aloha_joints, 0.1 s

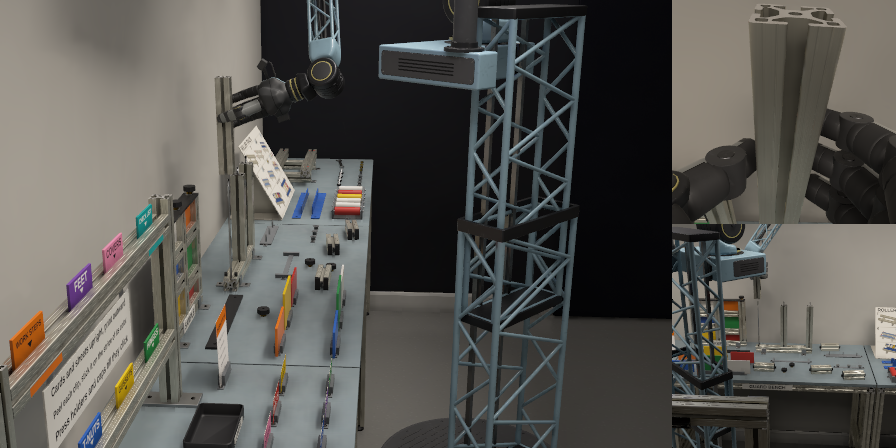R joints -3 64 36 138 -5 -79 53, 543 412 1266, 70 62 -36, 67 -75 2, 30, tips 0 -28 174, 30 26 178, 0 25 177, -30 26 178. Torso joints 925. Base. Camera -1246 1717 1621, 70 -66 -28, -69 -73 1
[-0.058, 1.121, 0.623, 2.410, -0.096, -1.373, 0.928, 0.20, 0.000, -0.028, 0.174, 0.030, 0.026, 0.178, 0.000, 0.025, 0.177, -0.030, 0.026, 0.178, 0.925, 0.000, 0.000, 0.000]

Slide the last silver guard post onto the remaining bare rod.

[-0.055, 1.127, 0.618, 2.409, -0.103, -1.375, 0.928, 0.10, 0.000, 0.000, 0.163, 0.030, 0.010, 0.172, 0.000, 0.011, 0.172, -0.030, 0.011, 0.173, 0.925, 0.000, 0.000, 0.000]
